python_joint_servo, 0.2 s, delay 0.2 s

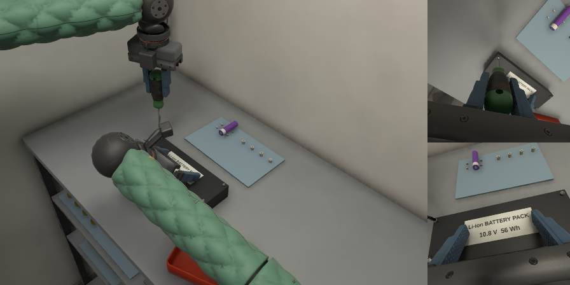R joints 38 20 -58 97 -8 -99 85, 826 -86 56, 61 -44 -65, -59 -81 0, 100. L joints 78 16 -83 70 77 -89 41, 930 -17 194, 0 0 -100, -20 -98 0, 32. Torso joints 843. Base. Camera 208 -237 698, 74 8 -67, 14 -99 4
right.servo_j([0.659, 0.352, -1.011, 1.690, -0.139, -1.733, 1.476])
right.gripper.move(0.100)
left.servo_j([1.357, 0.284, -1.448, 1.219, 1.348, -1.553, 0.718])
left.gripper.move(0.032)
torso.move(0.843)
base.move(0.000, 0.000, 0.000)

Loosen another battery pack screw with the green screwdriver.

right.servo_j([0.656, 0.352, -1.010, 1.686, -0.134, -1.727, 1.478])
left.servo_j([1.327, 0.286, -1.402, 1.224, 1.311, -1.579, 1.655])
left.gripper.move(0.000)
